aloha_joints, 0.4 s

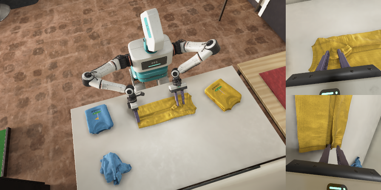R joints 123 59 -122 132 -114 66 -13, 481 -235 32, 56 1 -83, 83 2 56, 26. L joints 131 28 -127 136 -116 65 114, 446 124 35, 63 1 -78, 2 -100 0, 35. Torso joints 200. Base. Camera 1015 -242 1344, -49 7 -87, 26 96 -7
[2.286, 0.490, -2.215, 2.381, -2.029, 1.140, 1.997, 0.28, 2.144, 1.034, -2.132, 2.298, -1.992, 1.146, -0.231, 0.20, 0.200, 0.000, 0.000, 0.000]

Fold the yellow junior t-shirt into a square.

[2.324, 0.513, -2.183, 2.383, -1.934, 1.135, 1.939, 0.31, 2.172, 1.052, -2.116, 2.325, -1.916, 1.185, -0.262, 0.23, 0.200, 0.000, 0.000, 0.000]
